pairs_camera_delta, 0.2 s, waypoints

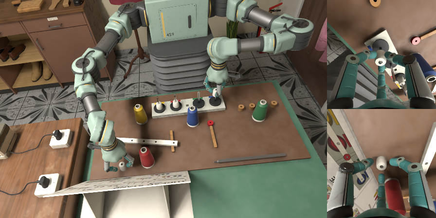R -173 221 930, 12 63 77, 67 -62 41, 44, tips 0 -29 147, 26 15 146, -26 15 146. L 241 -80 1046, 12 64 76, 5 76 -64, 23, tips 0 17 146, 18 -11 146, -18 -10 146. Base. Camera 878, -12 -64 -76

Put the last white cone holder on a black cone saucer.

R: position x=+3 y=+10 z=+12 rotation rx=-0.2 ry=+0.1 rz=+0.0 grip=-8 thumb thumb_x=+0 thumb_y=+4 thumb_z=+0 index index_x=-3 index_y=-2 index_z=+0 middle middle_x=+4 middle_y=-3 middle_z=+0 | L: position x=+3 y=+17 z=+20 rotation rx=-0.1 ry=+0.0 rz=+0.1 grip=-14 thumb thumb_x=+0 thumb_y=-7 thumb_z=-3 index index_x=-10 index_y=+4 index_z=-4 middle middle_x=+9 middle_y=+5 middle_z=-4
